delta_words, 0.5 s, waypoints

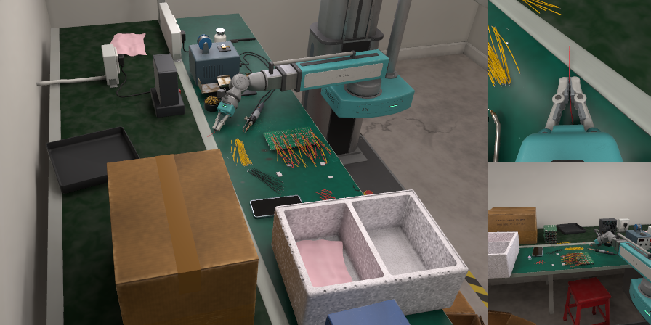R -66 1099 1578, -40 53 -75, -88 0 47, 1. Camera 1861, 2 62 78, 100 -3 0

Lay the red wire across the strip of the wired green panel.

R up 12 near 1 tipnear 4 ccw 1 tipleft 2 close 1
